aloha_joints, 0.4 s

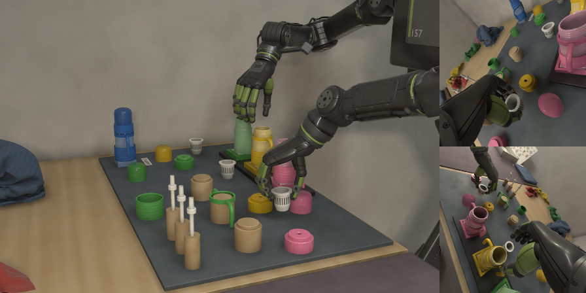R joints 2 69 -11 127 63 -59 5, 384 -280 172, 1 -2 -100, 83 56 -1, 60, tips 15 10 124, 21 85 126, 4 85 126, -12 84 122, -28 86 109. L joints 68 29 -100 101 -143 47 -127, 460 8 71, 0 -1 -100, -77 63 0, 29, tips 15 -24 124, 21 -68 126, 4 -68 126, -12 -62 122, -28 -64 109. Torso joints 457. Base. Camera 939 912 470, -34 -90 -28, -94 35 -1
[1.190, 0.506, -1.748, 1.755, -2.504, 0.816, -2.220, 0.30, 0.015, -0.024, 0.124, 0.021, -0.068, 0.126, 0.004, -0.068, 0.126, -0.012, -0.062, 0.122, -0.028, -0.064, 0.109, 0.035, 1.200, -0.197, 2.223, 1.104, -1.037, 0.086, 0.62, 0.015, 0.010, 0.124, 0.021, 0.085, 0.126, 0.004, 0.085, 0.126, -0.012, 0.084, 0.122, -0.028, 0.086, 0.109, 0.457, 0.000, 0.000, 0.000]

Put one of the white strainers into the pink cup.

[1.296, 0.413, -1.684, 1.901, -2.428, 1.040, -2.124, 0.15, 0.015, -0.034, 0.123, 0.021, -0.062, 0.124, 0.004, -0.063, 0.124, -0.012, -0.062, 0.122, -0.028, -0.065, 0.109, 0.333, 1.013, -0.399, 1.885, 1.282, -1.111, -0.387, 0.62, 0.015, 0.009, 0.124, 0.021, 0.083, 0.126, 0.004, 0.084, 0.126, -0.012, 0.084, 0.122, -0.028, 0.086, 0.109, 0.457, 0.000, 0.000, 0.000]
